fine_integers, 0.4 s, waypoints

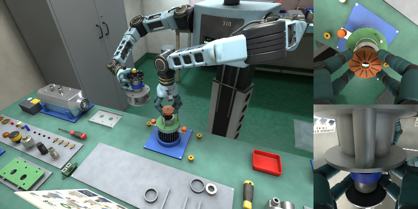R 461 -172 285, 10 99 0, -99 10 0, 41, tips 19 -29 130, 19 29 131, -19 25 130, -19 -25 130. L 417 -19 198, 1 0 -100, 81 -59 0, 36, tips 20 25 130, 19 -27 131, -19 -26 130, -19 26 131. Base. Camera 825 423 693, -49 -62 -61, -75 66 -8
46093,-17230,28479,-11322,12581,11324,4116,1879,-2861,12991,1857,2875,13052,-1857,2540,12987,-1857,-2539,13000,41716,-1925,19825,27962,14280,87,3615,2012,2545,12970,1857,-2689,13075,-1857,-2639,13043,-1857,2560,13052,0,0,0

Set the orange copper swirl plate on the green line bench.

46051,-17183,28612,-11327,12580,11316,2600,1870,-349,12181,1857,-1028,11251,-1857,-858,11387,-1857,767,11499,38879,5339,21571,28089,14181,-29,2085,1887,673,12359,1957,413,11776,-1757,363,11843,-1807,-401,11847,-7,9,-1
